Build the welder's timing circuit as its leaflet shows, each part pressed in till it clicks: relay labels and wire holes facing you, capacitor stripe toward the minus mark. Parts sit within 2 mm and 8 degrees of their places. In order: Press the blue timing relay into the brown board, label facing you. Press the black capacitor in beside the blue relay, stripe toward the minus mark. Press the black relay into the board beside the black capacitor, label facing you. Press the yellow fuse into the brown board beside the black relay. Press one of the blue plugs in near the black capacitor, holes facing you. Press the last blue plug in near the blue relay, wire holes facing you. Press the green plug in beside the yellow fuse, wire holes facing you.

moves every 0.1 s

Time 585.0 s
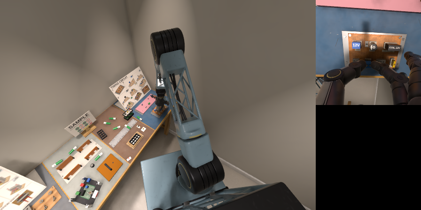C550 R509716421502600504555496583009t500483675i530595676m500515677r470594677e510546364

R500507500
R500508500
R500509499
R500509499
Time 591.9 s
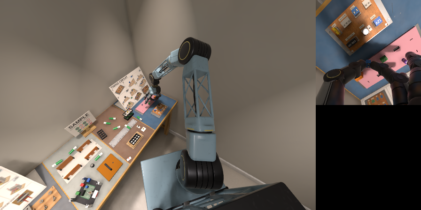C550 R493709445495600501402496480007t500483675i530598675m500513676r470595676e543560379

R520500442498541500500i500498500
R521500443498541500500
R519499446499538499500
R518500452499534499500i500499501
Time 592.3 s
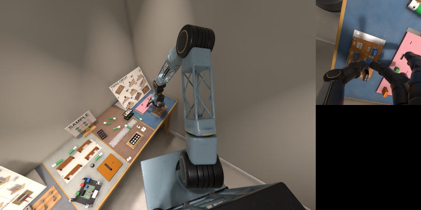C550 R501709422496600503407495536007t500483675i530595676m500513676r470595676e537544368

R512505463499526500500
R508511475499517500500
R504515488499508499500
R501515497
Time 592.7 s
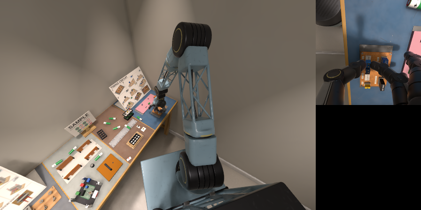C550 R505714413496600504417495555007t500483675i530595677m500513676r470595676e532541364

R500510500499500500500
hold
hold
hold
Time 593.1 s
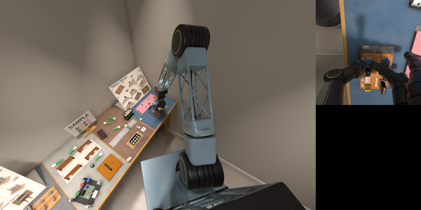C550 R505715414496600503417495555007t500483675i530595677m500513676r470595676e532543366

hold
R499500500500499500500
R498501500
R498501500500499500500
